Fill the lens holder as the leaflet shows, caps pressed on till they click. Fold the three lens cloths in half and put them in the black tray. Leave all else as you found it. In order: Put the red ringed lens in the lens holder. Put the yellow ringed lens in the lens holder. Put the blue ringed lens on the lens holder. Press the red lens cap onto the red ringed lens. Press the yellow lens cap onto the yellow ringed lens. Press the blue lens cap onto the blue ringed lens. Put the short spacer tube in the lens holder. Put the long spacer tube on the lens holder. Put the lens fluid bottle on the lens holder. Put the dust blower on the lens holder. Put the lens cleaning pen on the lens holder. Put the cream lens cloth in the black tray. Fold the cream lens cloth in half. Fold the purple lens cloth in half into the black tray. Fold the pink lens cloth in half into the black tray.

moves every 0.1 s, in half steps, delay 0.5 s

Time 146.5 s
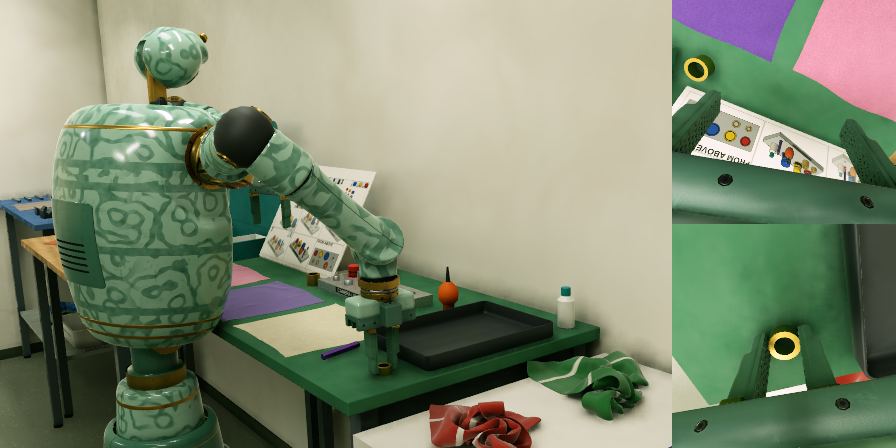C511 R515623565500600500588500547027e463521541 L455592742500600500432500573110e393518775

R517472588499480502500e549506508
R518480597500480500500
R517484598500480500500
R510490593500480500500
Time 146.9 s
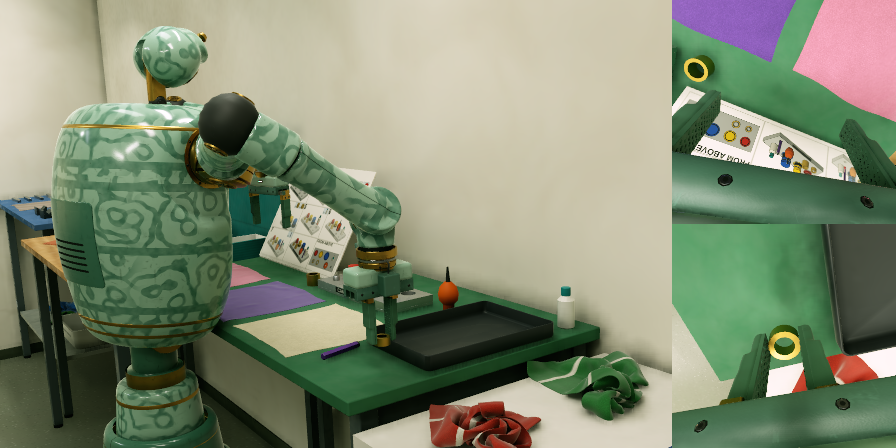C511 R515611570500600500586500550027e461516541 L455592742500600500432500573110e393518775

R502494588503480499500
R495496585503478499500
R490496585500478500500
R487496586500478500500
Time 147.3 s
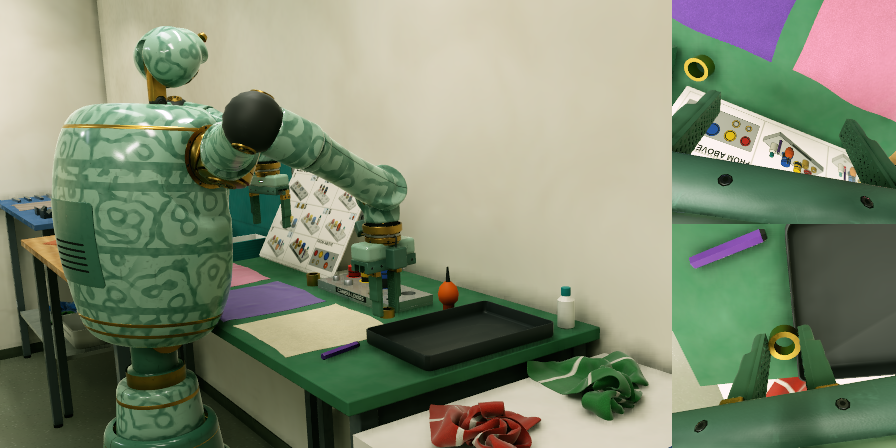C511 R519605589500600499578501563027e475518544 L455592742500600500432500573110e393518775

R483498586502478501500
R479498586502478501500
R477498586500478500500
R477498586500476500500
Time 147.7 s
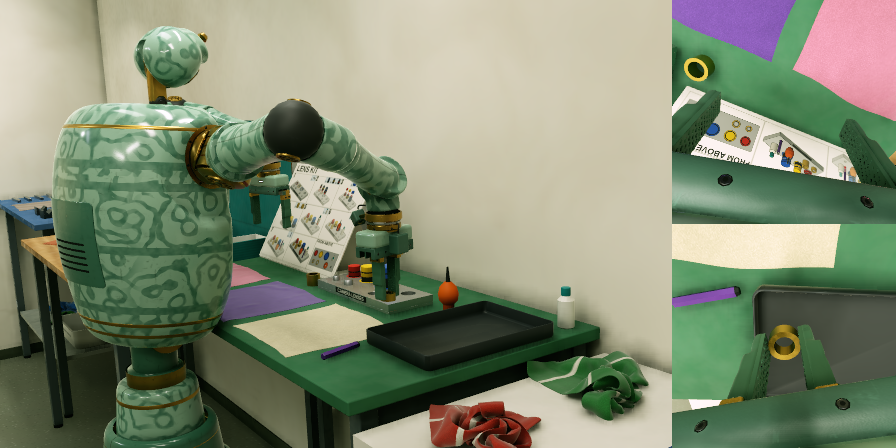C511 R519604608500600499566500575027e489523550 L455592742500600500432500573110e393518775

R477498586500478500500
R474498587502478501500
R474500587502478501500e550542586
R475500585500478500500
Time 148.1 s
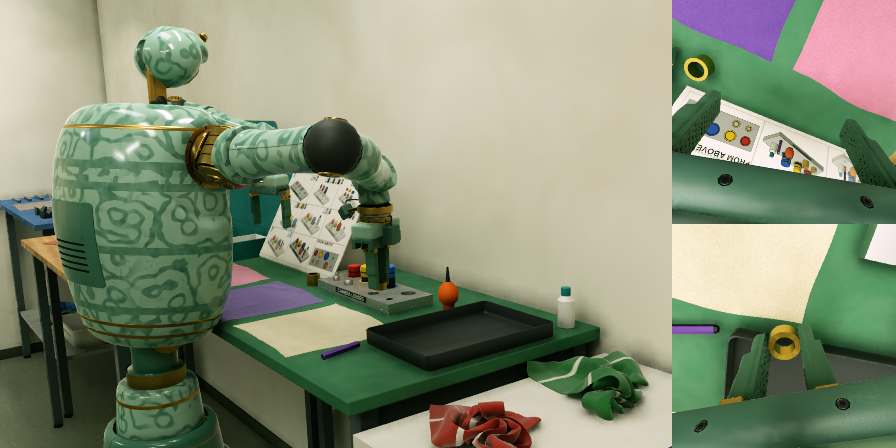C511 R516604627500600499553501585027e504533560 L455592742500600500432500573110e393518775

R477500584501476498500
R473502584502476501500
R471502583502476501500
R471504583500476500500
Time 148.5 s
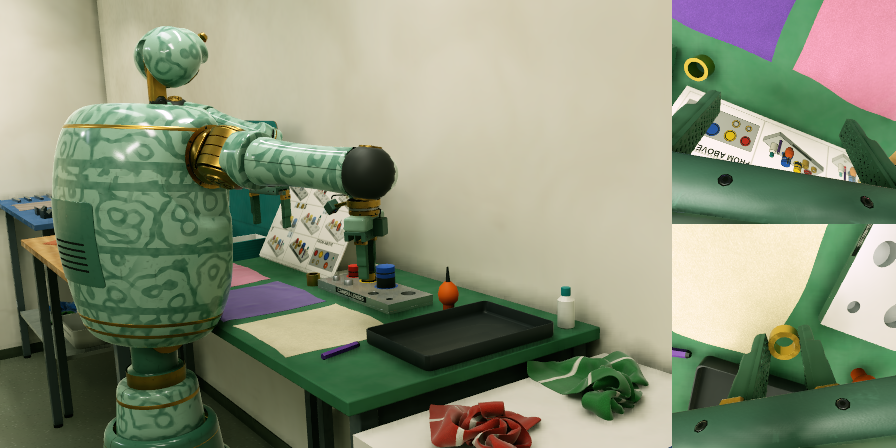C511 R510603647499600500537501593027e516545577 L455592742500600500432500573110e393518775

R470506585501476498500
R471508583502476501500
R474508582502476501500
R476508581502476501500
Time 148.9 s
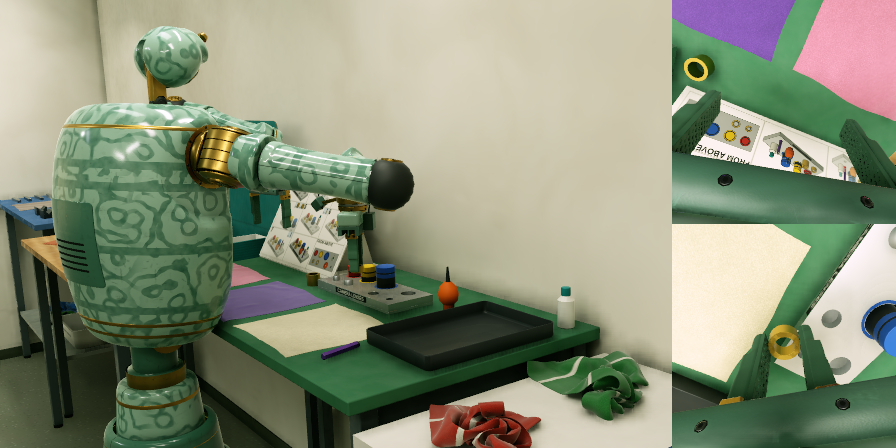C511 R505604666500600499520501598027e523551598 L455592742500600500432500573110e393518775

R478512578503476499500
R484522574503482499500
R489530567500488500500
R493528551500492500500
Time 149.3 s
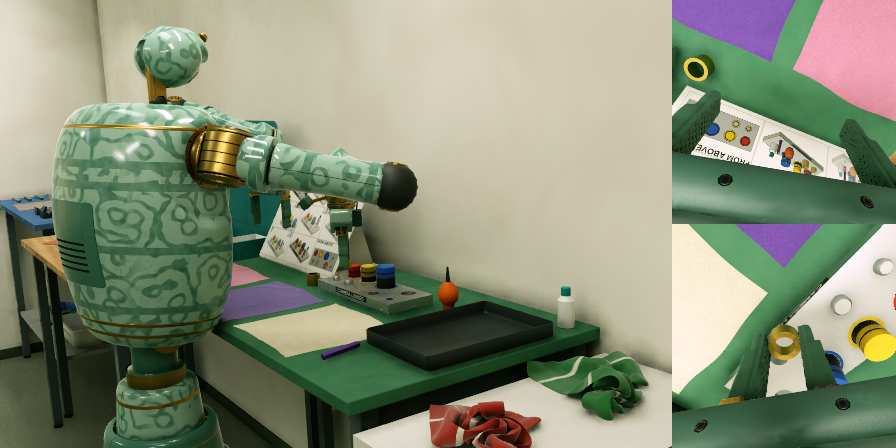C511 R499606684500600499502501600027e525554619 L455592742500600500432500573110e393518775

R497522533503494499500
R498512514
hold
hold
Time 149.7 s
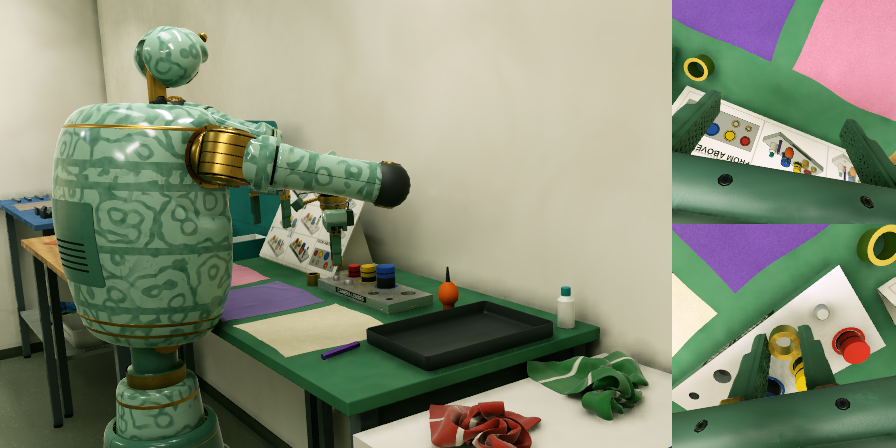C511 R495610701500600499486501599027e522556636 L455592742500600500432500573110e393518775

hold
R500500500
R502504501
R500508500
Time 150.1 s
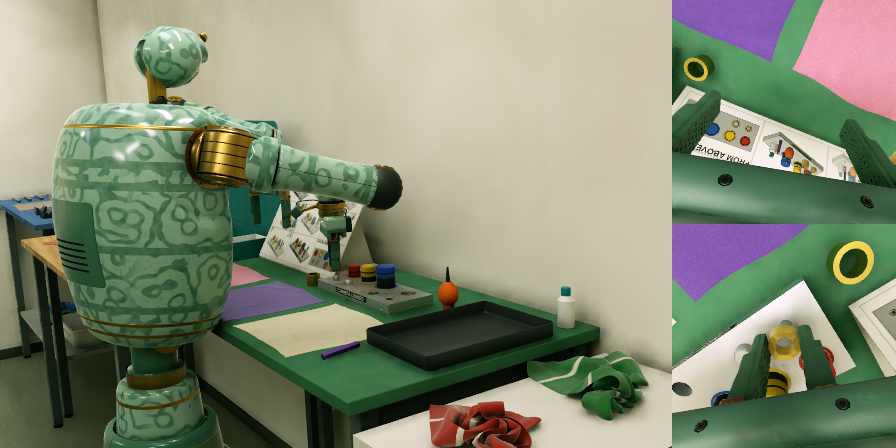C511 R494614708500600500483500598027e520557640 L455592742500600500432500573110e393518775

R500508500
R500506500
R498506499e496512498
R498506499
R499506497
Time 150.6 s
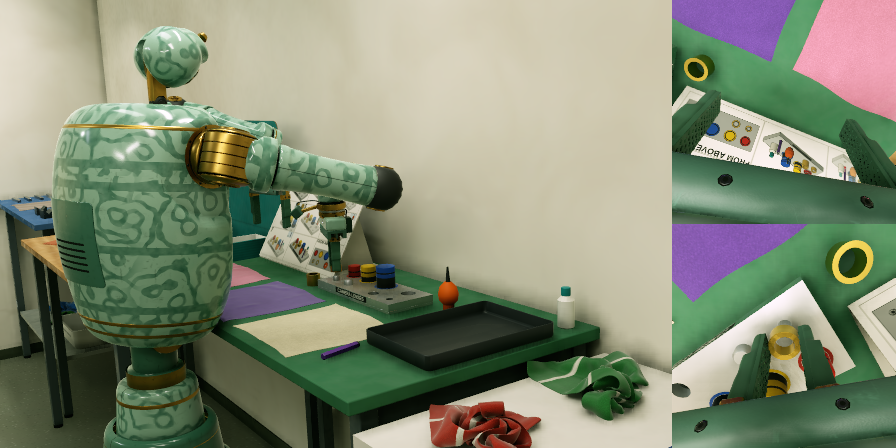C511 R495614708500600500483500599027e520558640 L455592742500600500432500573110e393518775

R500506500
R500506500
R498504499
R501506498
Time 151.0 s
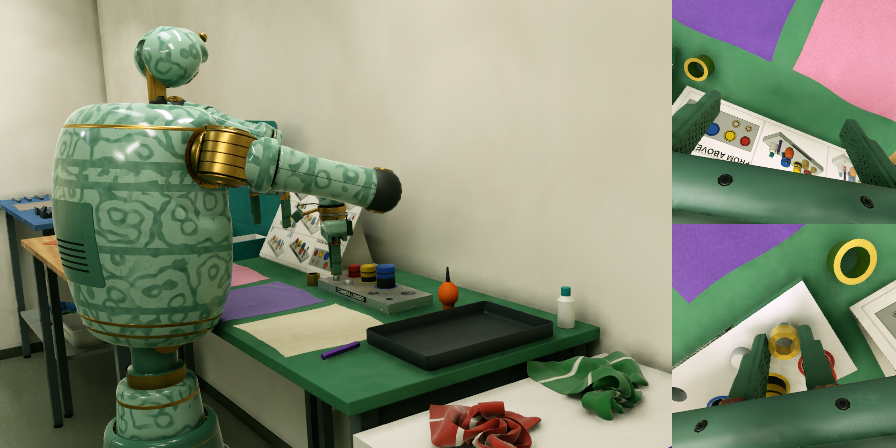C511 R495616708500600500483500599027e520560640 L455592742500600500432500573110e393518775

R501506498
R500506500
R500504500
R500504500
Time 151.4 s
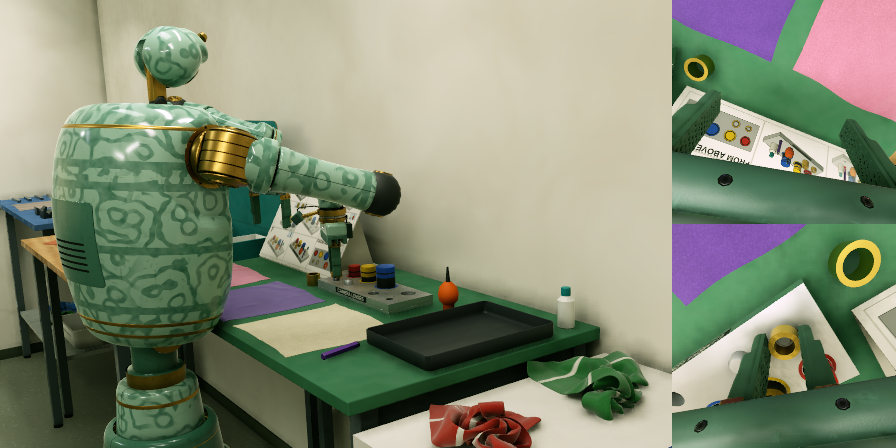C511 R495618708500600500483500599027e519560640 L455592742500600500432500573110e393518775

R500504500
R501504498
R501506498
R500500500
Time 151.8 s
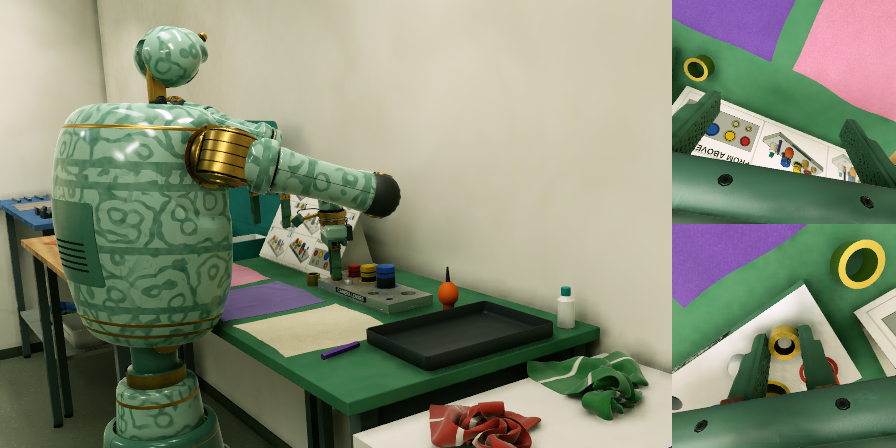C511 R495619708500600500483500599027e519561639 L455592742500600500432500573110e393518775

hold
hold
hold
hold
hold
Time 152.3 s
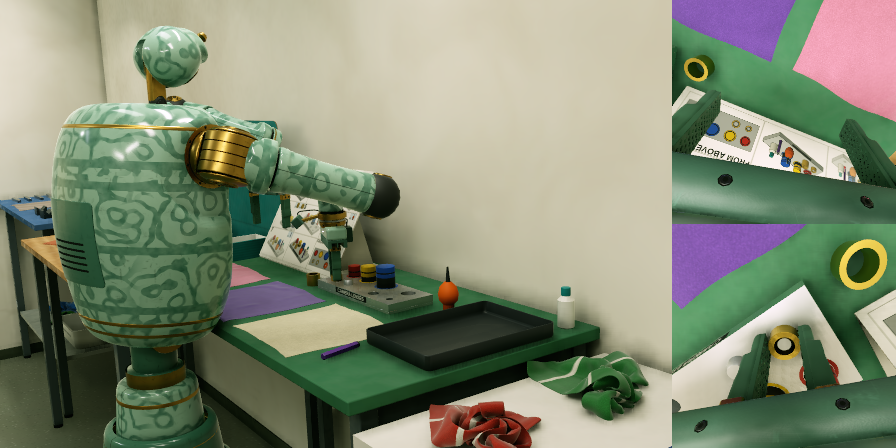C511 R495620708500600500483500599027e519561639 L455592742500600500432500573110e393518775

R501498498500500500510
R501498498500500500514
hold
R498494499
R498484499
R498474499500500500504
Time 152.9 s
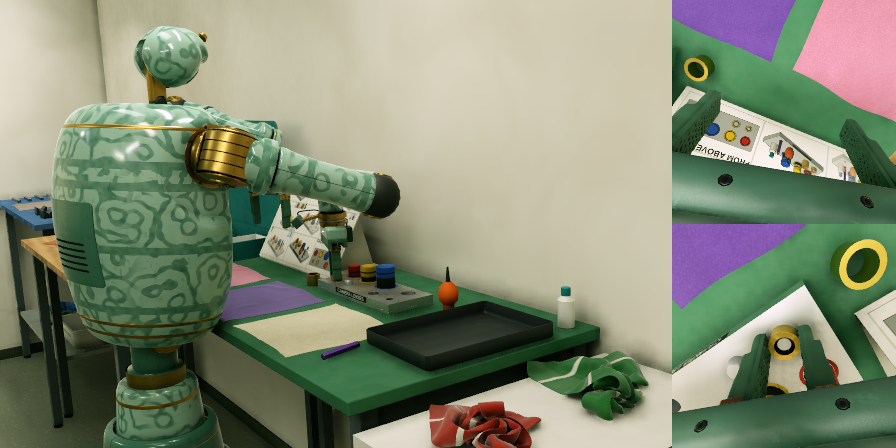C511 R495619708500600500483500599036e519561639 L455592742500600500432500573110e393518775

R500464500
R500458500
R498472499
hold
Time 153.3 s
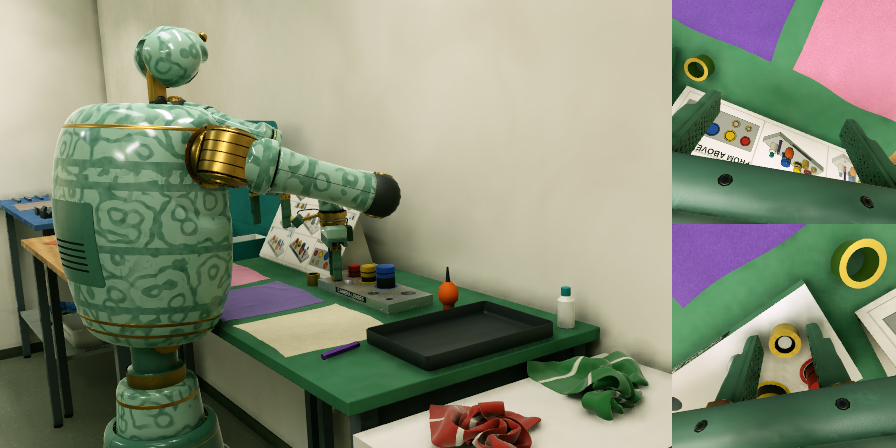C511 R495618708500600500483500599041e519560639 L455592742500600500432500573110e393518775

hold
hold
R496498505500498500500 L487498501500502500500
R489496511500494500503 L472496505500504500500
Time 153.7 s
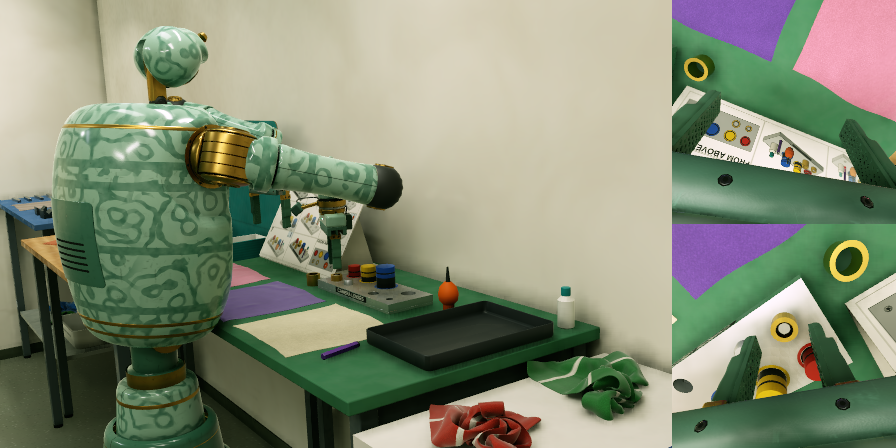C511 R495611708500600500483500599045e521556640 L455592742500600500432500573110e393518775

R481494520500488500500 L454496511500508500500
R474494526500486500500 L442496514500510500500
R472496530500486500500 L433494515500512500500
R470498529500486500500 L431492514500512500500
R470504529500486500500 L428494515502512501500
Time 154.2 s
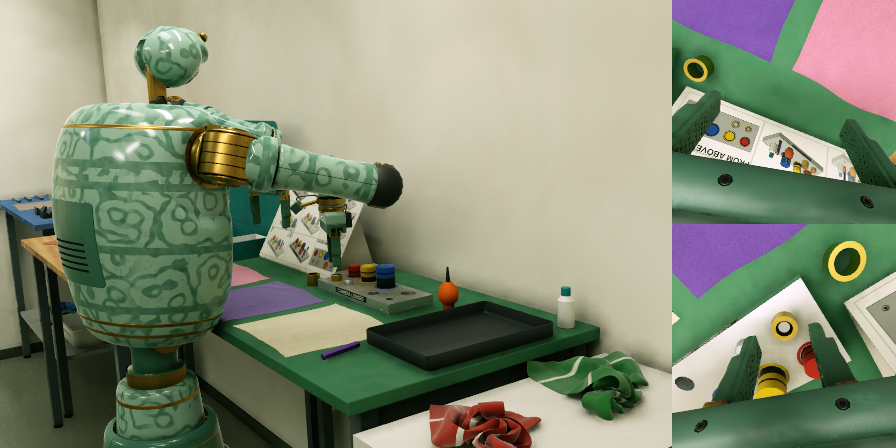C511 R494611709500600500482500598045e520556641 L453592743500600500432500574110e390518776

R470508529500488500500 L428494515502514501500
R473512528502488501503e479514528 L433494515499512502500
R475514524502488501500 L435494514499512502500
R481514518500492500500 L450496509501508503500
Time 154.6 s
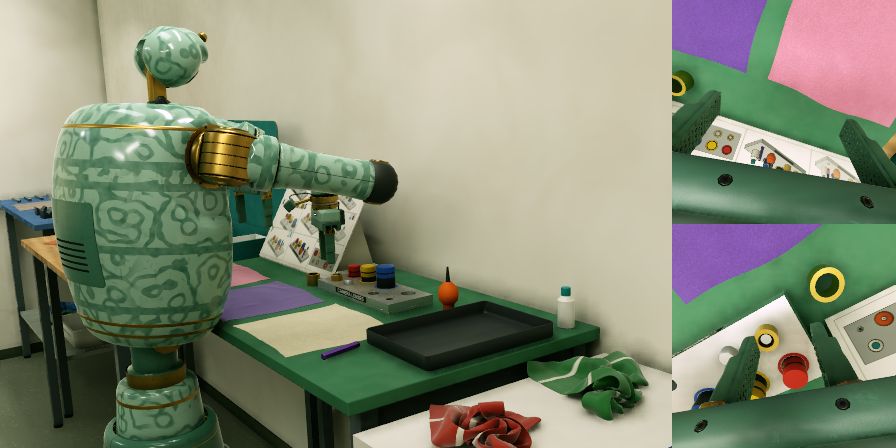C511 R489610714500600500472500596048e517554649 L440591746501600500438501579110e375518780

R488510512500496500500 L466498507502506501500
R493504506 L483498504
hold
hold
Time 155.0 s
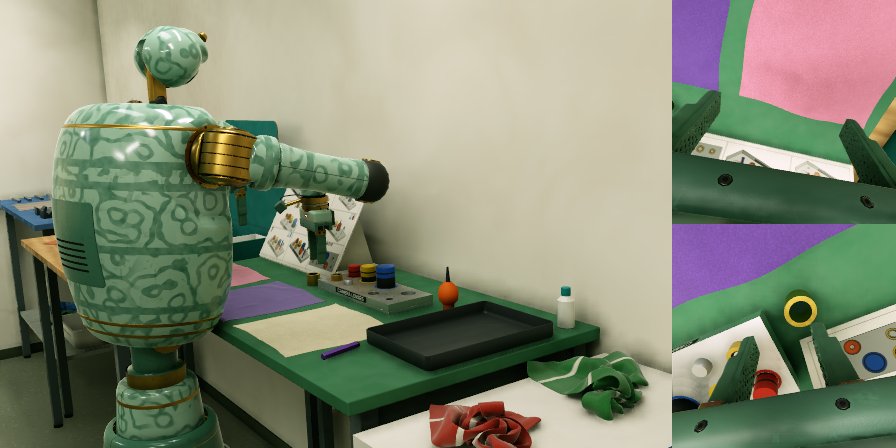C511 R483612721500600500463500593051e513556655 L425590750501600500446501584110e358520780

hold
R500508500500500500497
R500518500500500500496
R498530499
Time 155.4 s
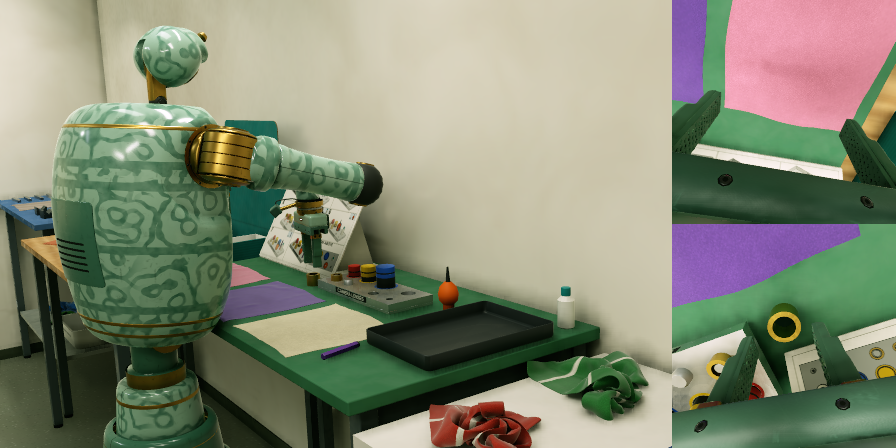C511 R480614723500600499460500592051e512557658 L419589751501600500450500586110e353521780

R498538499501498498500
R499534497
R500522500
R500510500
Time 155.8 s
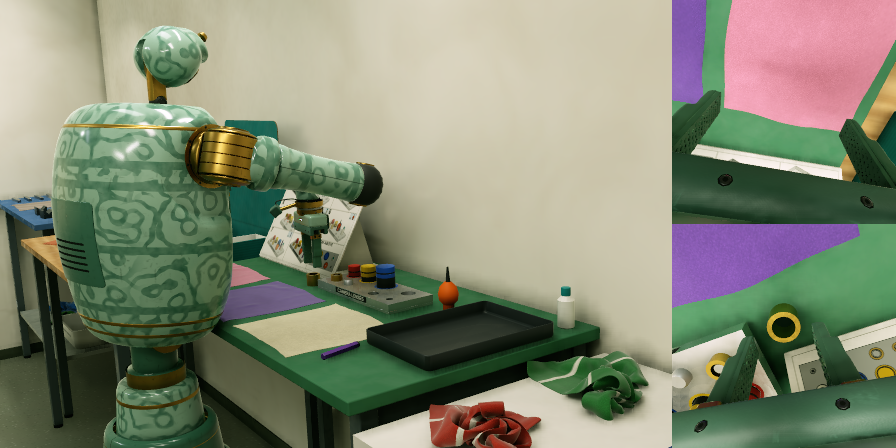C511 R480615723500600499460500592047e511558658 L419589751500600500450500586110e353521780

hold
hold
R498500499502500501494
hold
